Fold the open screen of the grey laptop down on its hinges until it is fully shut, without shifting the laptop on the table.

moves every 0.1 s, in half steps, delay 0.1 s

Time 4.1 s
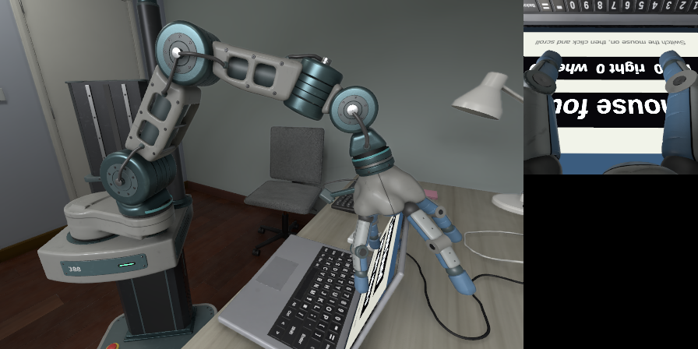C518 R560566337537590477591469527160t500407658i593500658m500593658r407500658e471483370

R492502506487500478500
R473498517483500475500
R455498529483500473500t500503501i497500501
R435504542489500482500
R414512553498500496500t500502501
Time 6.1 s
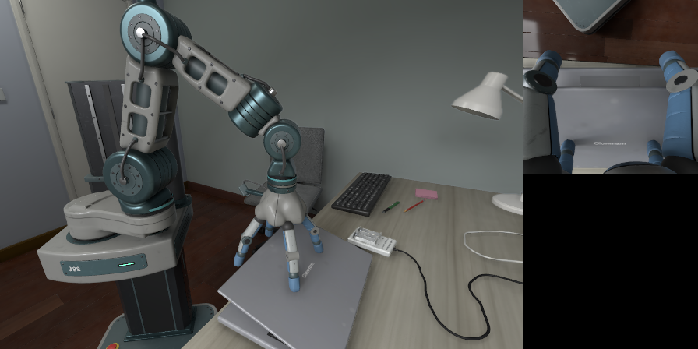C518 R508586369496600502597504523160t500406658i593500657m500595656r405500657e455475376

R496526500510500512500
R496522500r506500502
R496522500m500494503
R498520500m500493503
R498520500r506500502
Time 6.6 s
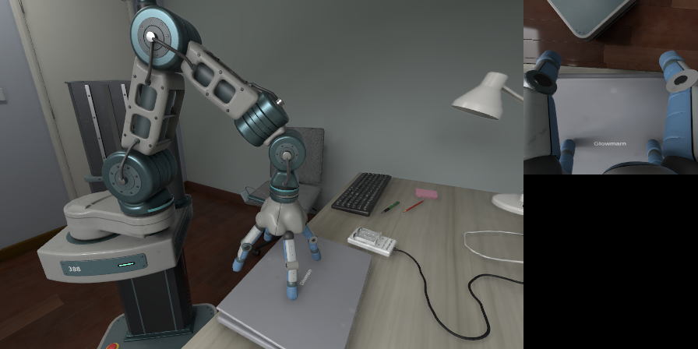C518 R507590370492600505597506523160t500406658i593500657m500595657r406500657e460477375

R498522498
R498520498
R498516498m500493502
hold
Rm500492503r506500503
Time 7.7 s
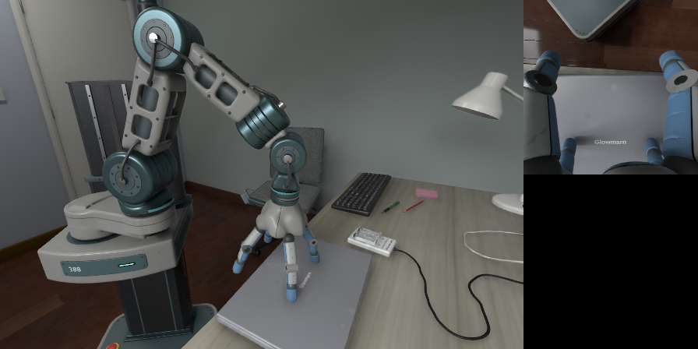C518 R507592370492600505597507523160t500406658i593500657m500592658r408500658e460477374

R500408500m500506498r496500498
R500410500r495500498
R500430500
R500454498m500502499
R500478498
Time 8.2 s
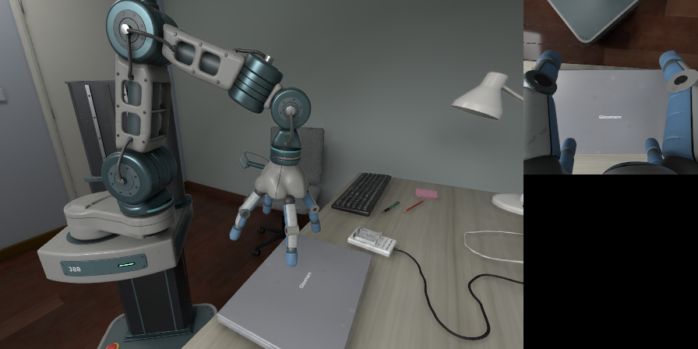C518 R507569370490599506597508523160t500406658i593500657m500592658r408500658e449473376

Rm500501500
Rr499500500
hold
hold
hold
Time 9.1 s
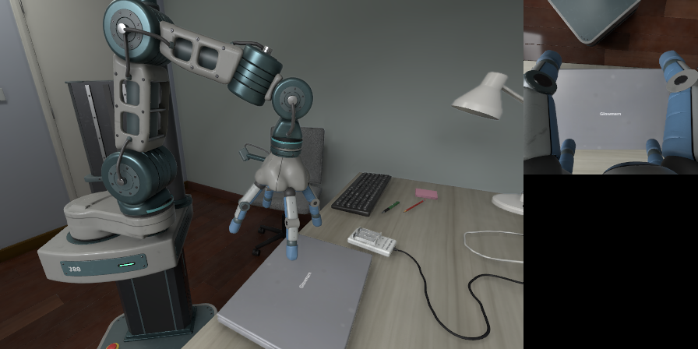C518 R507566370490599507597509523160t500406658i593500657m500594658r406500658e448473376

done
